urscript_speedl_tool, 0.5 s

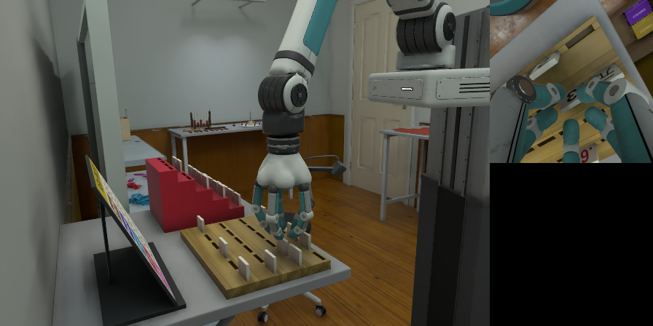R 66 274 654, 0 100 0, -90 0 -43, 29, tips 0 -23 146, 21 -7 147, 13 18 146, -13 18 146, -22 -7 146. Camera 324, -1 22 98, 100 3 0

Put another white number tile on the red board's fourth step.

speedl(in_tool([0.000, -0.002, 0.017, 0.00, 0.00, 0.00]), a=5)
rq_move(206)
set_thumb([0.000, 0.000, 0.000])
set_index([0.000, 0.000, 0.000])
set_middle([0.000, 0.000, 0.000])
set_ring([0.000, 0.000, 0.000])
set_little([0.000, 0.000, 0.000])
